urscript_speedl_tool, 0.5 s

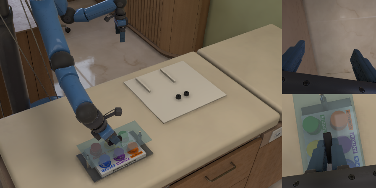R -66 1042 983, 42 87 28, 55 0 -83, 15. L -86 1109 1906, 0 100 0, -30 0 95, 94. Base. Camera 1925, 2 63 77, 100 -4 0

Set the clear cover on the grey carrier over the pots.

speedl(in_tool([-0.005, 0.001, 0.009, 0.00, 0.00, 0.00]), a=5) # right
rq_move(254) # right
speedl(in_tool([0.000, 0.000, 0.000, 0.00, 0.00, 0.00]), a=5) # left
rq_move(0) # left
set_base([0.000, 0.000, 0.000])
